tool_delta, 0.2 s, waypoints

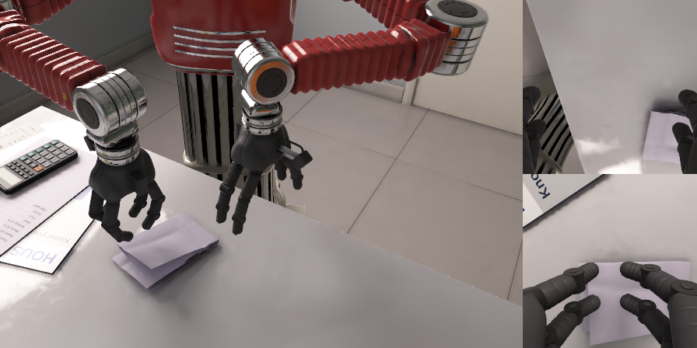R -210 556 557, -6 100 6, 69 0 73, 19, tips 18 -18 146, 18 18 146, -18 18 147, -18 -18 146. L 5 535 594, 0 100 0, -68 0 -73, 126, tips 18 74 147, 18 -74 147, -18 -74 147, -18 74 146. Camera 620, 1 63 78, 100 -1 0

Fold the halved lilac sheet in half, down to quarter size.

R483499501500496500493t500505499i500493498m500493498r500507498 L500500500t500500499i500500500m500500500r500500500
